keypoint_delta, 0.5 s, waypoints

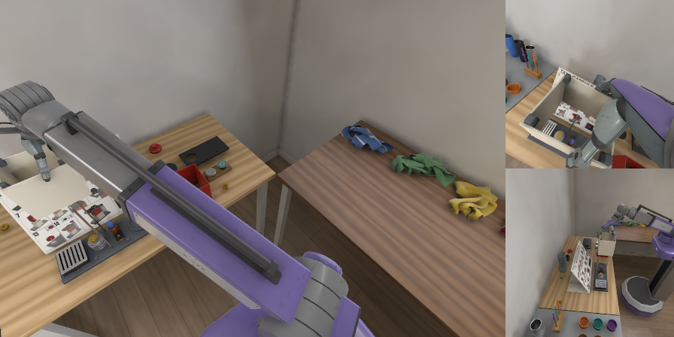R -540 460 421, -17 95 -25, -63 9 77, 93, tips 14 -22 117, 22 109 115, 5 107 121, -12 115 114, -28 113 89. Base. Camera 894, 0 75 66, 100 0 0

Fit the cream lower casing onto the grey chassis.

R497517498502502507510502502t494524506i501486504m500485502r500496502l500496504
